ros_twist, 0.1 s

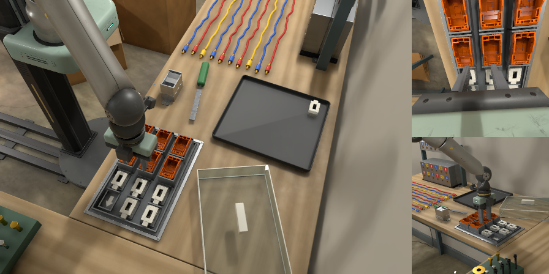R 465 -331 70, -7 1 -100, 100 1 -7, 41. Base. Camera 774 -690 814, -19 54 -82, 94 35 2

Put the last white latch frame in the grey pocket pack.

twist: {linear: {x: 0.188, y: 0.202, z: 0.012}, angular: {x: -0.03, y: -0.19, z: 0.00}}
gripper: {position: 0.041}
cmd_vel: {linear: {x: 0.000, y: 0.000}, angular: {z: 0.00}}
